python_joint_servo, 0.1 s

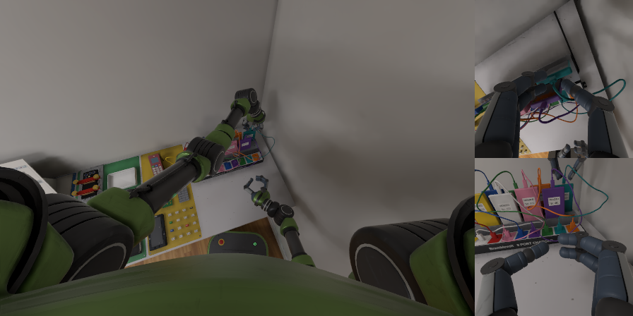R joints -9 -23 84 106 -50 -26, 437 -68 106, 94 27 -18, 28 -96 0, 13, tips 0 -15 129, 12 14 131, -12 15 131. L joints -21 45 42 30 -77 93, 695 -44 187, 15 14 -98, -19 -97 -17, 22, tips 0 20 145, 12 -19 147, -12 -19 147. Torso joints 816. Base. Head 3 62. Camera 98 2 953, 47 2 -88, 5 -100 0
right.servo_j([-0.151, -0.407, 1.462, 1.844, -0.869, -0.448])
right.gripper.move(0.013)
right.move_thumb(0.000, -0.015, 0.129)
right.move_index(0.012, 0.014, 0.131)
right.move_middle(-0.012, 0.015, 0.131)
left.servo_j([-0.366, 0.790, 0.737, 0.519, -1.347, 1.622])
left.gripper.move(0.022)
left.move_thumb(0.000, 0.020, 0.145)
left.move_index(0.012, -0.019, 0.147)
left.move_middle(-0.012, -0.019, 0.147)
torso.move(0.816)
base.move(0.000, 0.000, 0.000)
head.move(0.049, 1.080)

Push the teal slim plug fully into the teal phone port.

right.move_thumb(0.000, -0.016, 0.129)
left.servo_j([-0.354, 0.814, 0.677, 0.542, -1.418, 1.429])
left.move_thumb(0.000, 0.020, 0.146)
head.move(0.048, 1.079)
